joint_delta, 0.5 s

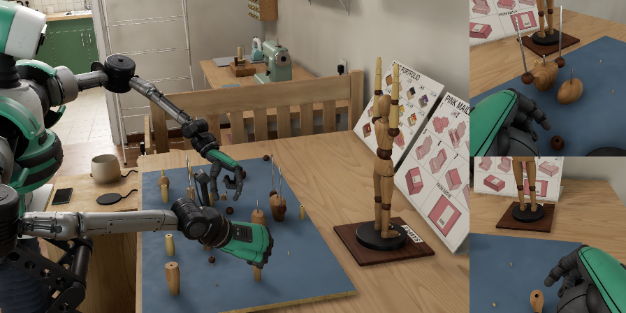R joints 73 82 -82 102 -85 27 -145, 537 -320 92, 10 57 -82, 98 -18 -1, 22, tips 15 21 125, 15 73 126, 6 44 74, -10 40 66, -21 39 60. L joints 99 44 -116 97 97 -18 37, 534 39 58, -19 -51 -84, -94 34 0, 22, tips 15 -21 124, 15 -73 125, 7 -43 74, -10 -40 66, -22 -39 60. Torso joints 255. Base. Camera 385 -1270 679, 13 92 -36, 98 -16 -7

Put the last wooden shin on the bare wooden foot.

R497498500496504497494499t500500500i500500500m500500500r500501500l501500500 L500502500500500500500499t500500500i500500500m500500500r500500500l500500500 B500500500
